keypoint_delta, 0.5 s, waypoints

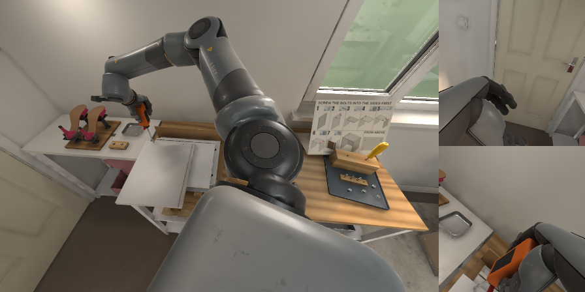R -358 450 570, -4 100 1, -1 -1 100, 36, tips 17 21 124, 26 72 125, 6 73 124, -14 66 121. L -498 349 -26, -26 71 66, 93 0 37, 49, tips 17 -14 124, 27 -80 125, 6 -80 125, -16 -81 121. Base. Head -64 49. Camera 1486, 0 76 65, 100 0 0

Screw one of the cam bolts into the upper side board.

R500504500501499514501500485t505535488i498476492m499490497r500500500 L500500500504500501496500498t500500500i500500500m500500500r500500500 B500500500 E500500
